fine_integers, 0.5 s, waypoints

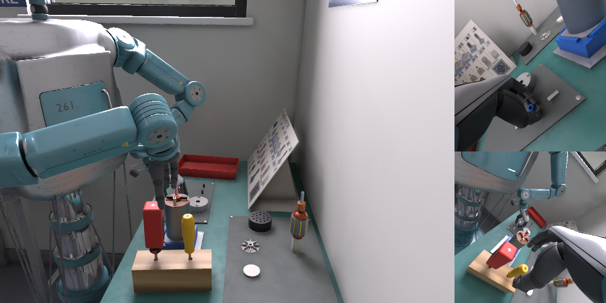R 442 -76 267, 0 1 -100, -39 92 0, 70, tips 15 4 124, 24 89 125, 7 89 126. L 233 231 18, 0 0 -100, -92 -39 0, 15, tips 15 -31 124, 24 -62 125, 6 -62 125. Base. Camera 832 -574 619, -40 83 -38, 90 44 1
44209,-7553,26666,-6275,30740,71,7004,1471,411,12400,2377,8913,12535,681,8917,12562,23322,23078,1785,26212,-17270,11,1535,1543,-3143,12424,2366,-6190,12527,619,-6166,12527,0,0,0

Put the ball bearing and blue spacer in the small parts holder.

44138,-7539,26648,-6315,30741,82,7053,1464,393,12397,2333,8980,12529,677,8937,12564,23320,23088,1772,26213,-17257,31,2451,1513,-2529,12441,2370,-6849,12539,620,-6830,12543,-26,51,6
